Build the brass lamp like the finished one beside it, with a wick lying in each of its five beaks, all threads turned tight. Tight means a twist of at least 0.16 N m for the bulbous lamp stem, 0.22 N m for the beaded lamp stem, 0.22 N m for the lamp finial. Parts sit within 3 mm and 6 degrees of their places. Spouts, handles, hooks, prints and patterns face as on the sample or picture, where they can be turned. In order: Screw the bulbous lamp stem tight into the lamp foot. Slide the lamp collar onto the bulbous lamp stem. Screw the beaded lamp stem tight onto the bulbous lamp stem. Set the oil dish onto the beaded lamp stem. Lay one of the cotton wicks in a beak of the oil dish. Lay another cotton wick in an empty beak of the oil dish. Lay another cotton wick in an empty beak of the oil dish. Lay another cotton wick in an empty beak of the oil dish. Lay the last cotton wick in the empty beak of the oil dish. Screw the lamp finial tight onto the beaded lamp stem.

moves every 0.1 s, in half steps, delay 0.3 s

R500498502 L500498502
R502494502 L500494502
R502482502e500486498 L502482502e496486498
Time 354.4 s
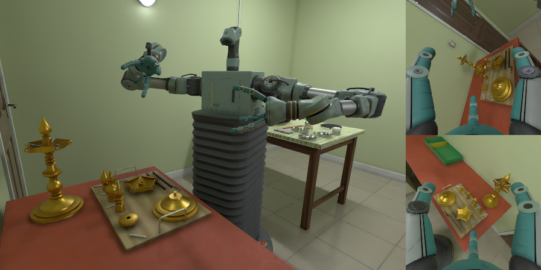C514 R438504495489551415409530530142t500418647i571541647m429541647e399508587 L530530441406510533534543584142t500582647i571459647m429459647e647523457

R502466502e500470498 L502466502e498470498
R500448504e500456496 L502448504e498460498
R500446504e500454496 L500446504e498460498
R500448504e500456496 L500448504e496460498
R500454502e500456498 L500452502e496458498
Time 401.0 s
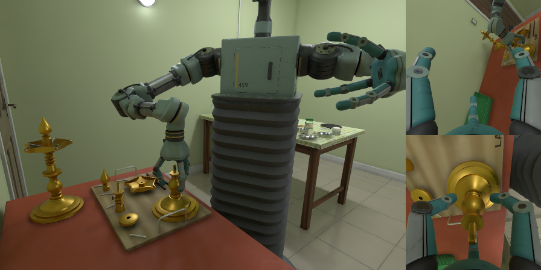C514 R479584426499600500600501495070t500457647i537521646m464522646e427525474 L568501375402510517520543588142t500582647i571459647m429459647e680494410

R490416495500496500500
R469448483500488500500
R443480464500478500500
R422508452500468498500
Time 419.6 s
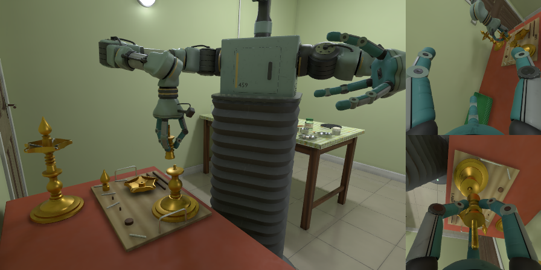C514 R477554426500600500408500460022t500482645i517510646m483510646e421482467 L568501375402510517520543588142t500582647i571459647m429459647e680494410

R500498504500432498500
R500494502500420500500
R500496502498420500500
R500496502500432500500
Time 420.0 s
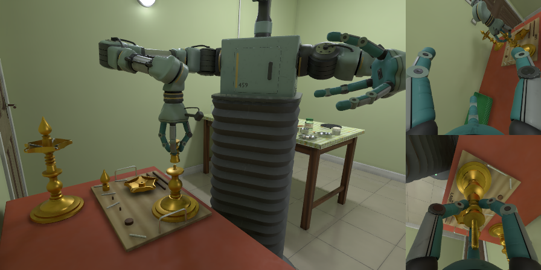C514 R479557426500600500421501438022t500482645i517510646m484510646e422482466 L568501375402510517520543588142t500582647i571459647m429459647e680494410

R500496502500458500500
R498496502500482500500
hold
hold
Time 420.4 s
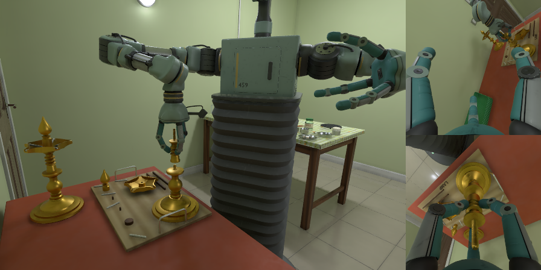C514 R479557426500600501455501411022t500482645i517510646m484510646e423479465 L568501375402510517520543588142t500582647i571459647m429459647e680494410

R500496504
hold
hold
hold
R500498504
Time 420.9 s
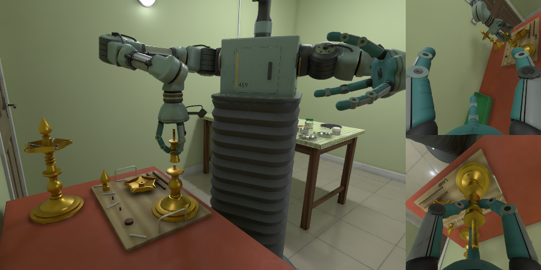C514 R478557426500600500456500410022t500482645i517510646m484510646e423479465 L568501375402510517520543588142t500582647i571459647m429459647e680494410

hold
hold
R500496504
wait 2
R500498502
R500504502
R500508502
R498510502
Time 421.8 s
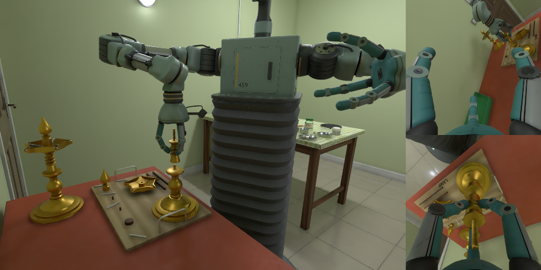C514 R478557426500600500456501410022t500482645i517510646m484510646e423479465 L568501375402510517520543588142t500582647i571459647m429459647e680494410

R498508502
R500508502
R500508504
R500510504
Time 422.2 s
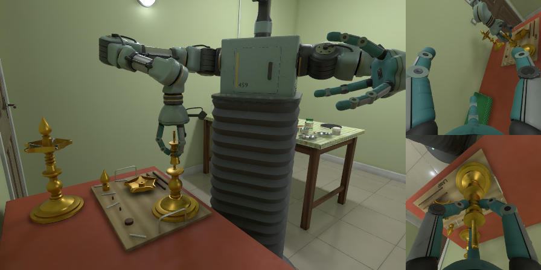C514 R478559426500600500456500410022t500482645i517510646m484510646e423480465 L568501375402510517520543588142t500582647i571459647m429459647e680494410

R500510504
R500510502
R500508502
R500506502
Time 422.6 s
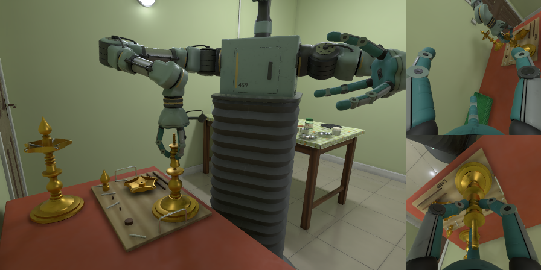C514 R478561426500600500456501410022t500482645i517510646m484510646e423482464 L568501375402510517520543588142t500582647i571459647m429459647e680494410

R500502502
Rt500527484m534480473
R500496502
hold
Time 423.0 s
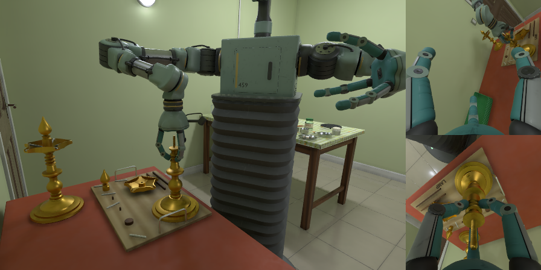C514 R478563426500600500456500410022t500482645i517510646m484510645e423483464 L568501375402510517520543588142t500582647i571459647m429459647e680494410

hold
hold
hold
hold
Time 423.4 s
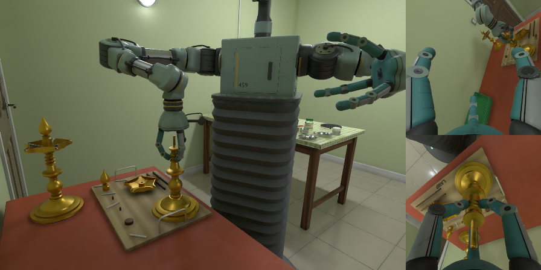C514 R478563426500600500456500410022t500482646i517510646m484510645e423483464 L568501375402510517520543588142t500582647i571459647m429459647e680494410

R500498502500528500500
R500498502500560500500
R502498502500596500500
R502498502500614500500
R502498502500624500500
R500498502500628500500
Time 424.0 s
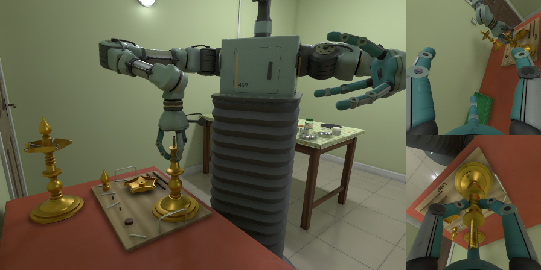C514 R478563426500600500430500428022t500482646i517510646m484510645e422485465 L568501375402510517520543588142t500582647i571459647m429459647e680494410

R502498502500628500500
R502498502500628500500
R500498502500628500500
R500498502500628500500
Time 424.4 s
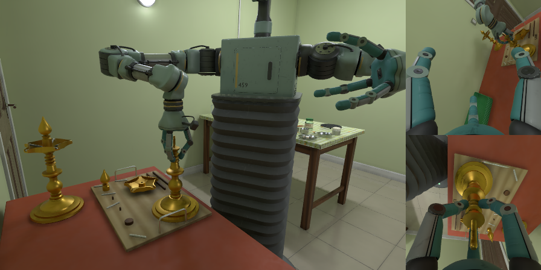C514 R478563426500600500401500489022t500482646i517510646m484510645e422492466 L568501375402510517520543588142t500582647i571459647m429459647e680494410

R500498502500628500500
R502498502500628500500
R500498502500628500500
R500498502500628500500
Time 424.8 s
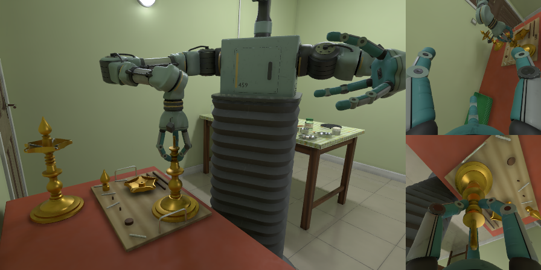C514 R479563426500600500424500564022t500482645i517510646m484510645e422498468 L568501375402510517520543588142t500582647i571459647m429459647e680494410

R500498502500628500500
R500498502500628500500
R500498502500628500500
R500498502500628500500
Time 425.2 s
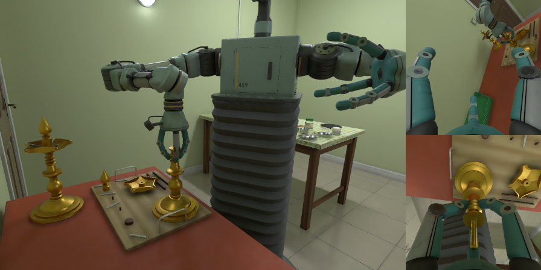C514 R478563426500600500494500600022t500482645i517510646m484510645e422505469 L568501375402510517520543588142t500582647i571459647m429459647e680494410

R500498502500628500500
R500498502500628500500
R500498502500628500500e510532501
R500498502500628500500e506518501
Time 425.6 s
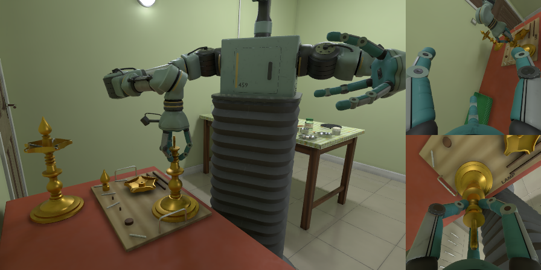C514 R478563426500600500568500573022t500482646i517509646m484510645e424512470 L568501375402510517520543588142t500582647i571459647m429459647e680494410

R500500502500628500500e502506500
R500500502500626500500e502504500
R500500502500612500500e500502500
R500498502500592500500
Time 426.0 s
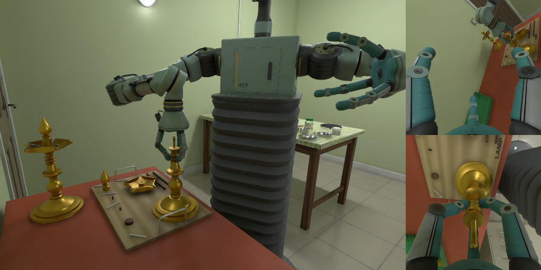C514 R478563426500600500600500501022t500482646i517509646m484510645e425516470 L568501375402510517520543588142t500582647i571459647m429459647e680494410

R500498502500558500500
hold
Ri465480471m533480474
hold
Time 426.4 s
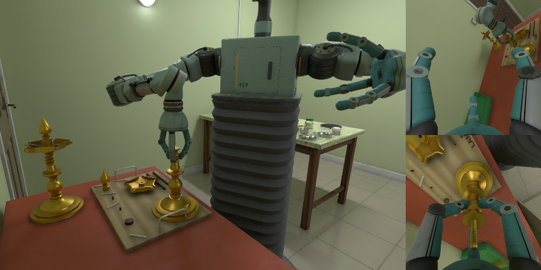C514 R478563426500600500579500439022t500481646i517509646m484510645e425517470 L568501375402510517520543588142t500582647i571459647m429459647e680494410

hold
R500496502
hold
hold
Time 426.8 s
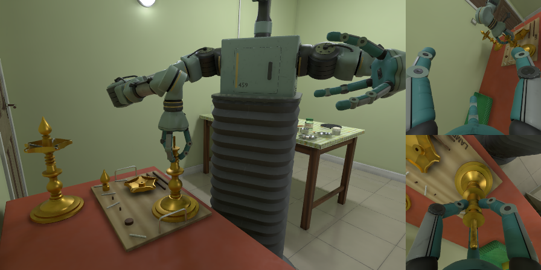C514 R478563426500600500575500434022t500481646i517510646m484510645e425517470 L568501375402510517520543588142t500582647i571459647m429459647e680494410

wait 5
R500500502500496500500t500520490i473485482m525485484
R500500502500486500500t500506497i491495496m508495496
R500500502500462500500t500499500i501500500m499500500
R500500502500436500500t500498500i502501500m499502500
R500500502500406500500t500498500i503501500m498502500
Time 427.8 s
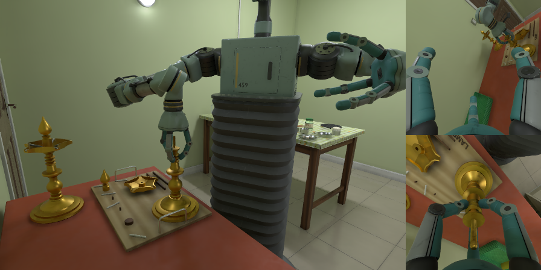C514 R478563426500600500577500436023t500481646i517510646m483509646e425517470 L568501375402510517520543588142t500582647i571459647m429459647e680494410

R500500502500386500500t500496500i504502500m497503500
R500498504500376500500t500492500i507504500m493505500
R500498504500374500500m494504500
R500498504500372498500
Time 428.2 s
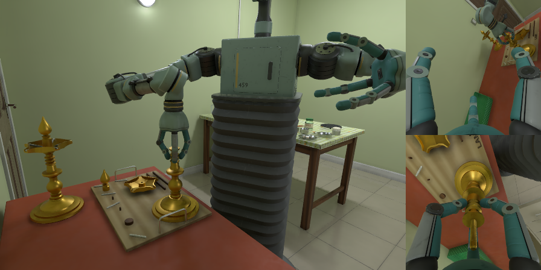C514 R478563426499600500599501483030t500477646i520512646m480511646e424512470 L568501375402510517520543588142t500582647i571459647m429459647e680494410

R500498504500372498500
R500496504500372500500
R500496502498374500500
R500498502498372500500
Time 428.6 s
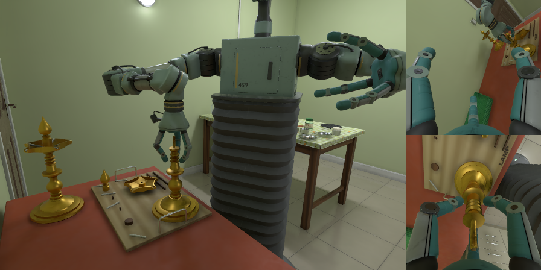C514 R478563426500600500580500560044t500470646i526515646m475515646e423505469 L568501375402510517520543588142t500582647i571459647m429459647e680494410

R500498502500372500500
R500498502500372500500
R500496502500374500500
R498498504500374500500
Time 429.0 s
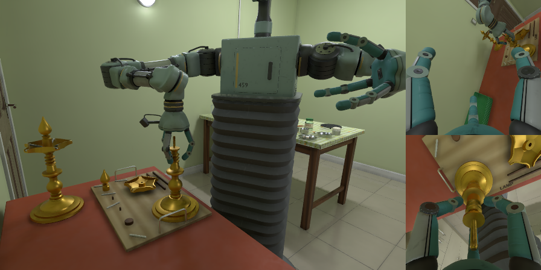C514 R478563426500600500512500599044t500470646i526515646m474515646e422498468 L568501375402510517520543588142t500582647i571459647m429459647e680494410

R498496504500372500500
R500498504500372498500
R500498502500372498500
R500498502500372500500
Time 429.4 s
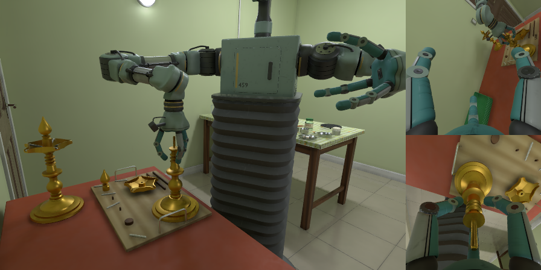C514 R478563426500600500437500578044t500470646i526515646m474515646e422492466 L568501375402510517520543588142t500582647i571459647m429459647e680494410

R500496502498372500500
R500496502498372500500
R500498502500372500500
R500498504500372500500
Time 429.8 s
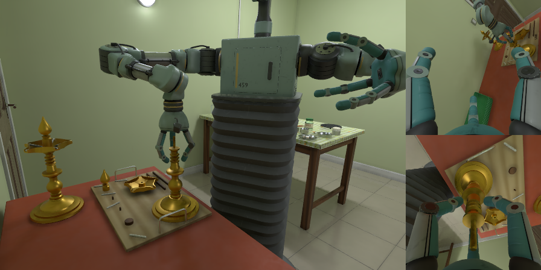C514 R478563426500600500400500508044t500470646i526515646m474515646e423485465 L568501375402510517520543588142t500582647i571459647m429459647e680494410

R500498502500372500500e511462485
R500496502500372498500
R500496502500376500500
R500498504500388500500
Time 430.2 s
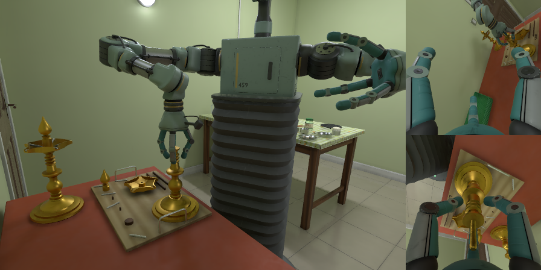C514 R479563426500600500433500426044t500470646i526515646m474515646e424479463 L568501375402510517520543588142t500582647i571459647m429459647e680494410

R500498504500408500500
R500498502500442500500
hold
hold
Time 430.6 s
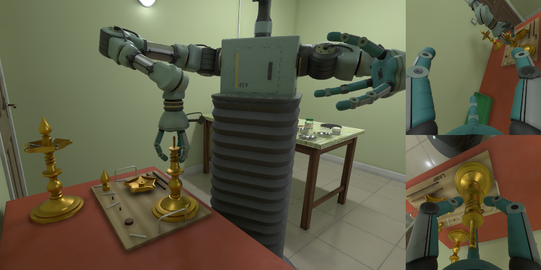C514 R479563426500600500488500401044t500470646i526515646m474515646e426473461 L568501375402510517520543588142t500582647i571459647m429459647e680494410

hold
Rt500503501i497498501m502498501
Rt500511501i491495501m509495501
Rt500512500i490494500m509494500
Rt500506499i494497499m505497499
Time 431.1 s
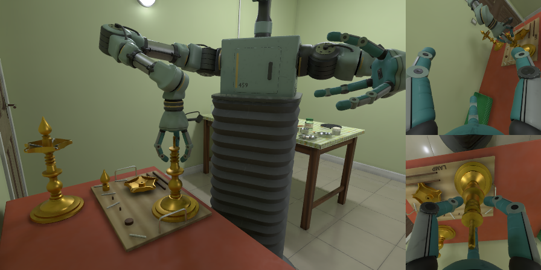C514 R479563426500600500499500400044t500470646i526515646m474515646e426472460 L568501375402510517520543588142t500582647i571459647m429459647e680494410

Rt500509496i489494495m510494495
Rt500519490i478487486m523487486
Rt500528483i468481475m534480474
Rt500523487i474485482m528484481
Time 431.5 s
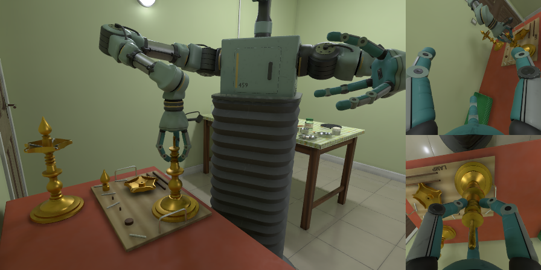C514 R479563426500600501499501400027t500479647i518510646m481511647e426472460 L568501375402510517520543588142t500582647i571459647m429459647e680494410

R500496502500504500500t500521489i477487485m525485484
R500496502500528500500
R500496502500558500500
R498496502498592500500
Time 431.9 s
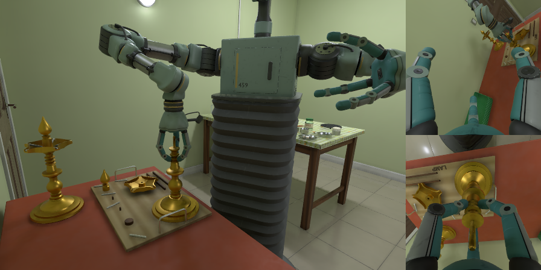C514 R478563426500600501498501400023t500481646i516509645m483510646e426473460 L568501375402510517520543588142t500582647i571459647m429459647e680494410

R498496502498612500500
R498496502500622500500
R498496502500626500500
R498496504500628500500
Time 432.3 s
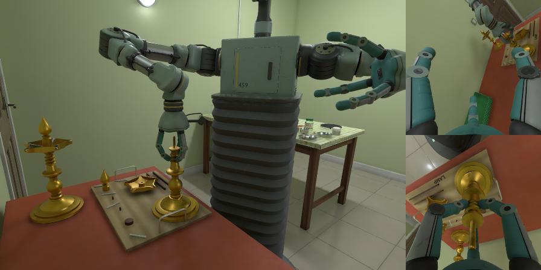C514 R478563426500600500451500413023t500480646i516509645m483510646e425477462 L568501375402510517520543588142t500582647i571459647m429459647e680494410

R498496504500628500500
R498496504500626500500
R498496504500626500500
R498496504500626500500m524484483e497530508
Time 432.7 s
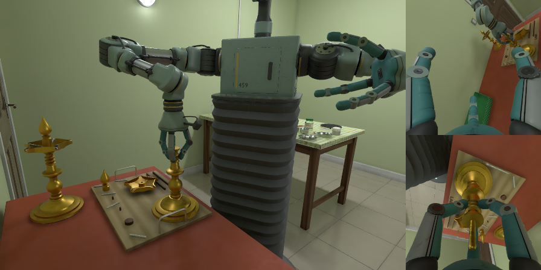C514 R478563426500600500403500474023t500480646i516509645m483510646e423483464 L568501375402510517520543588142t500582647i571459647m429459647e680494410

R499496506500628500500
R499496506500628500500
R499496506500628500500
R499496506500626500500t500522488i475486483m526483482
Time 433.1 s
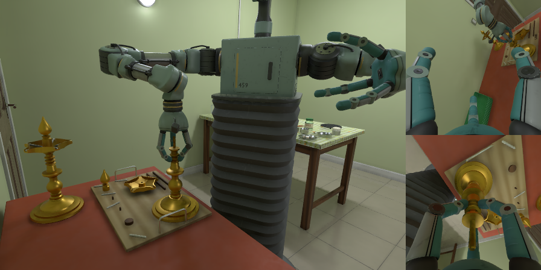C514 R478563426500600500414500551023t500480646i516509645m483510646e422489466 L568501375402510517520543588142t500582647i571459647m429459647e680494410

R499496506500626500500
R499496506500626500500t500525486i472484480m529481479
R502496504502626500500t500528484i469483476m532480475
R502496504502626500500t500529482i468482474m533479473
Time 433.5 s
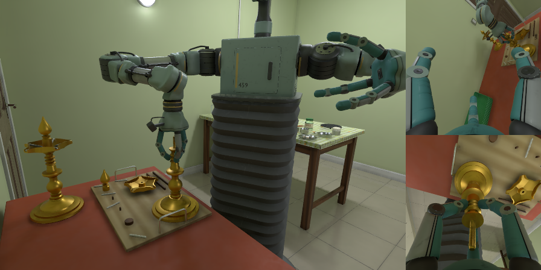C514 R478563426500600499477501597023t500480646i516509645m483510646e421496468 L568501375402510517520543588142t500582647i571459647m429459647e680494410

R502496504502628500500
R502496504500628500500
R502496504500626500500t500526484i470483477m531480476
R502496504500626500500t500527484i469483476m531479475
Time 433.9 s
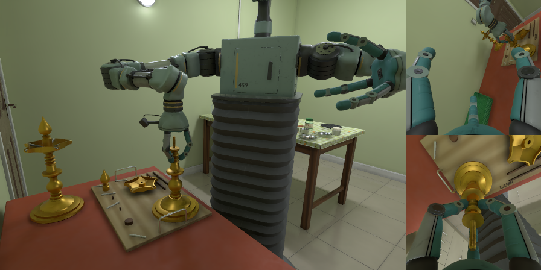C514 R478564426500600500554500584022t500481646i516509645m483510645e422502469 L568501375402510517520543588142t500582647i571459647m429459647e680494410

R502496504500626500500t500528483i468482475m533479473
R502496502500628500500
R500496502500624500500
R500496502502612500500
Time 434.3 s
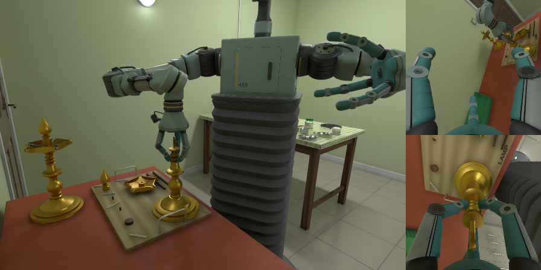C514 R478564426500600500599500510022t500481646i516509645m483510645e423510470 L568501375402510517520543588142t500582647i571459647m429459647e680494410

R500496502502592500500t500526485i470483478m531480476
R500496502500556500500t500520489i476486484m524483483
Ri477487485
R500496502500506500500
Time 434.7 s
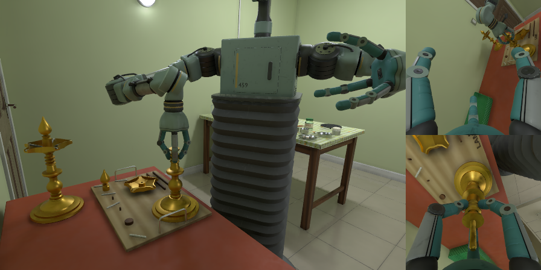C514 R479564426500600501587500451022t500481646i516509645m483510645e425516470 L568501375402510517520543588142t500582647i571459647m429459647e680494410

hold
R500496502500500500500
hold
hold
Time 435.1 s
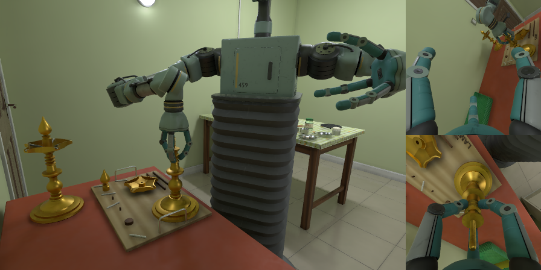C514 R479564426500600501581500441023t500480646i516509645m483510646e425517470 L568501375402510517520543588142t500582647i571459647m429459647e680494410

hold
R498494502
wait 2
R500494502500494500500t500511495i488493493m513491493
R498494502500486500500t500501500i499500500m501500500
R498494502500462500500t500499500i501501500m499501500
R498496502500438500500t500498500i502501500m498501500
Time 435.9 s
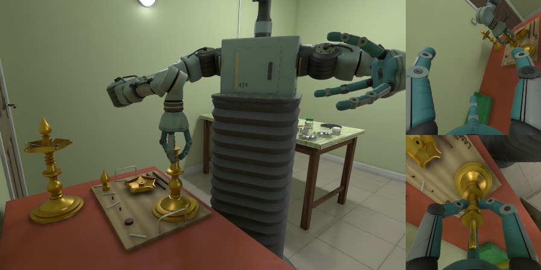C514 R479563426500600501582500443024t500480646i516509645m482510646e425517470 L568501375402510517520543588142t500582647i571459647m429459647e680494410

R500496502500408500500t500496499i502501499m497502499
R500498504500388500500t500493500i506502500m494504500
R500498504500378500500t500493500i508503500
R500498504500374500500i506503501
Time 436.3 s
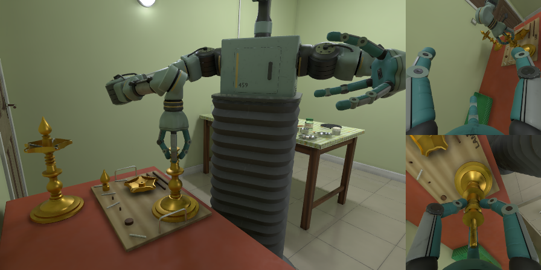C514 R478563426500600500596500473030t500477646i519512646m480511646e424513470 L568501375402510517520543588142t500582647i571459647m429459647e680494410

R500498504500374498500
R500498504500374498500
R500498504500376498500
R500498502498376500500m499500500
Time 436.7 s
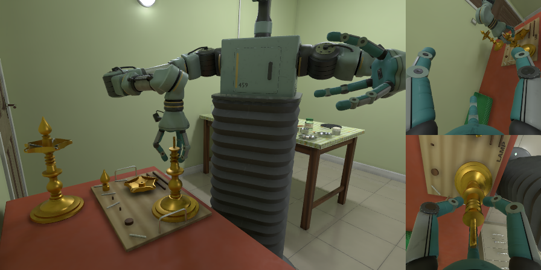C514 R478563426499600500587500550043t500470646i526515646m475514646e423506469 L568501375402510517520543588142t500582647i571459647m429459647e680494410

R500498502498374500500
R500496502498374500500
R498496502500374500500e499454490
R498496502500374500500
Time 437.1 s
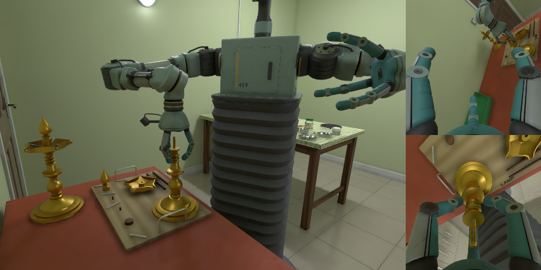C514 R478563426500600500516500599044t500470646i526515646m474515646e422500468 L568501375402510517520543588142t500582647i571459647m429459647e680494410

R500498504500374500500
R500498504500374500500
R500498504500374500500
R498498502500376500500
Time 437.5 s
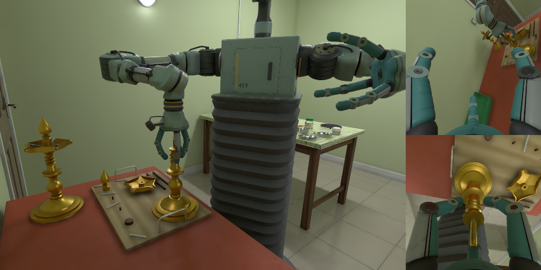C514 R478563426500600500449500586044t500470646i526515646m474515646e422492466 L568501375402510517520543588142t500582647i571459647m429459647e680494410

R500498502500376498500
R500498502500374498500
R500496502500374500500
R500496502498374500500
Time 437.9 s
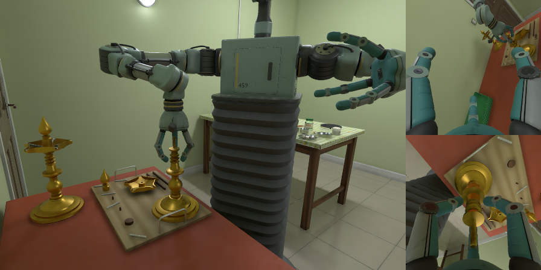C514 R478563426500600500401500514044t500470646i526515646m474515646e422486465 L568501375402510517520543588142t500582647i571459647m429459647e680494410

R500498504500374500500
R500498504500374500500
R498498502500374500500
R498498502500378498500
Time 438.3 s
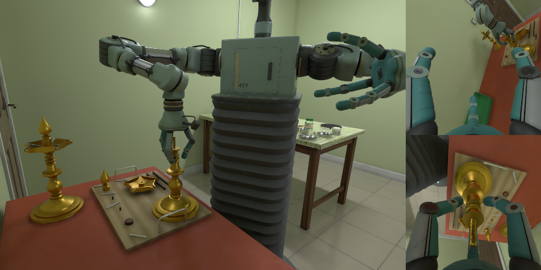C514 R478563426500600500421500439044t500470646i526515646m474515646e423480463 L568501375402510517520543588142t500582647i571459647m429459647e680494410

R498498502500390500500
R500498504500410500500
R500498504500442500500
R500498504
